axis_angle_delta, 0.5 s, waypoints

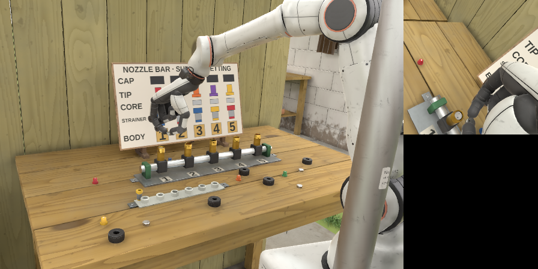R 603 313 145, -5 -4 -100, 73 68 -6, 3, tips 25 48 155, 26 81 157, 9 64 89, -14 60 79, -31 60 72. Base. Camera -432 534 467, 91 -29 -29, -29 -96 5

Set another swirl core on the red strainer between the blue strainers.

position: 4.1 -7.5 0.2; rotation: -0.64 -0.04 -0.77 0.8; gripper: 0.0; thumb: 0.1 0.5 -0.2; index: 0.1 -0.5 -0.2; middle: 0.0 0.0 0.0; ring: 0.0 0.0 0.0; little: 0.1 0.0 0.0
base: 0.0 0.0 0.0
